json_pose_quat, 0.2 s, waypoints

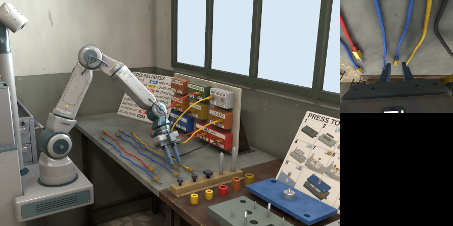R 478 -260 32, 10 -52 -85, 98 19 0, 30. Base. Camera -266 -1459 611, 50 83 -25, 86 -51 0
{"arm": {"position": [0.478, -0.260, 0.032], "rotation": [0.211, 0.611, 0.743, -0.176], "gripper": 0.030}, "base": [0.000, 0.000, 0.000]}

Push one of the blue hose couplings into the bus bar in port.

{"arm": {"position": [0.478, -0.260, 0.018], "rotation": [0.211, 0.611, 0.743, -0.175]}}
